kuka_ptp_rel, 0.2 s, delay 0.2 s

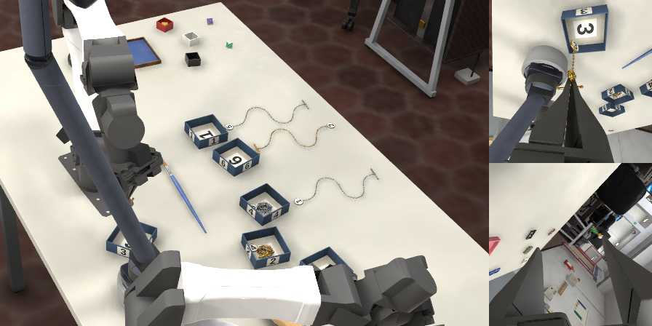R joints -28 -59 155 29 60 21, 279 -305 120, 86 11 -50, 22 80 55, 75. L joints 106 -27 122 67 101 28, 19 115 135, 9 -35 -93, 97 24 1, 3. Camera -463 -737 1088, 50 56 -66, 80 -59 10

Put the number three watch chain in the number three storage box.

L: PTP_REL {A1 -2.06, A2 -2.30, A3 2.24, A4 -0.83, A5 0.46, A6 0.00}
L: GRIP(0.0)
